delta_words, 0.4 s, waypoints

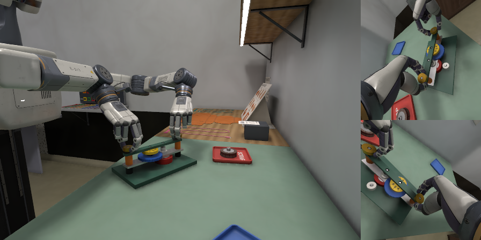R -156 199 574, 0 100 0, 83 0 -56, 28, tips 15 25 124, 24 66 125, 6 69 125, -10 42 56, -22 42 51. L -12 199 709, 0 100 1, 16 -1 99, 27, tips 16 -25 124, 25 -65 126, 7 -68 126, -9 -42 57, -22 -42 51. Base. Camera 1121, 0 20 98, 100 0 0

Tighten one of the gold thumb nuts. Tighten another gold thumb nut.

R left 2 near 1 ccw 43 open 10t500495500i500506500m500505500r500498505l500499505 L near 1 ccw 42 open 12t499505500i499492500m500494499r499502505l500502505
